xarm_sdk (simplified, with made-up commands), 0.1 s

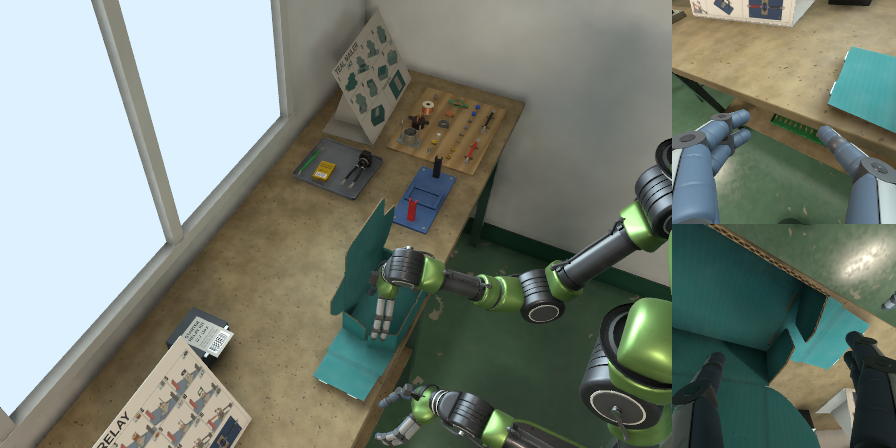R 596 32 906, 12 26 -96, -54 83 15, 126, tips 0 -75 145, 12 74 147, -12 74 146. L 462 249 837, 66 43 -61, 42 -89 -18, 74, tips 0 47 146, 12 -45 147, -12 -45 147. Base. Camera 249 864 2243, 32 -58 -75, -88 -48 0
right.set_servo_cartesian([595.9, 32.1, 906.1, 170.9, 14.0, -149.3])
right.set_gripper_position(850)
right.move_thumb(0.0, -75.2, 145.4)
right.move_index(11.5, 74.2, 146.6)
right.move_middle(-11.5, 74.2, 146.2)
left.set_servo_cartesian([461.5, 249.0, 836.9, -163.9, -50.4, 12.6])
left.set_gripper_position(501)
left.move_thumb(0.0, 46.6, 145.5)
left.move_index(11.5, -45.0, 146.8)
left.move_middle(-11.5, -44.6, 146.6)
base.move(0.0, 0.0, 0.0)

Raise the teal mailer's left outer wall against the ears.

right.set_servo_cartesian([600.0, 25.4, 901.9, 171.0, 12.4, -160.8])
right.move_thumb(0.0, -75.3, 144.9)
right.move_index(11.5, 73.4, 146.4)
left.move_thumb(0.0, 46.3, 145.5)
left.move_index(11.5, -45.1, 146.8)
left.move_middle(-11.5, -44.7, 146.5)
base.move(-0.1, 0.0, 0.0)
